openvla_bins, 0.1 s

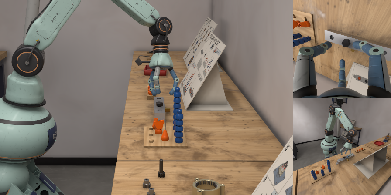R 58 -23 1892, 1 100 -7, 34 7 94, 62, tips 0 -39 147, 34 19 146, -34 20 146. Base. Camera 1410, 0 -97 -25

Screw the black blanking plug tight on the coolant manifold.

128 129 128 133 109 130 112 128 128 128 128 128 128 128 128 128 128 128 128
